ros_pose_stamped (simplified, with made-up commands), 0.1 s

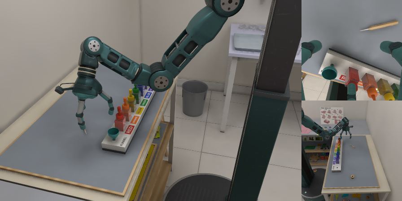R 464 263 129, 0 -6 -100, 5 -100 6, 115, tips 0 -67 153, 56 32 153, -57 33 153. Base. Camera -29 949 706, 30 -79 -54, -93 -36 -1
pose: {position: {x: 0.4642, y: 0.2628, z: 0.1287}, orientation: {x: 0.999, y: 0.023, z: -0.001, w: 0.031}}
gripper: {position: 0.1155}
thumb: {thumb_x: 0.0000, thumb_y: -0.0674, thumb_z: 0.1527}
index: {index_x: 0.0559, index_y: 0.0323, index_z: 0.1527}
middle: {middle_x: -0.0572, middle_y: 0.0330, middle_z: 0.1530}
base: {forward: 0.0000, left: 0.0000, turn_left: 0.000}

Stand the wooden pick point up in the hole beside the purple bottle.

pose: {position: {x: 0.5180, y: 0.2430, z: 0.0986}, orientation: {x: 0.995, y: 0.097, z: 0.001, w: 0.017}}
gripper: {position: 0.0995}
thumb: {thumb_x: 0.0000, thumb_y: -0.0614, thumb_z: 0.1527}
index: {index_x: 0.0459, index_y: 0.0263, index_z: 0.1527}
middle: {middle_x: -0.0482, middle_y: 0.0280, middle_z: 0.1530}
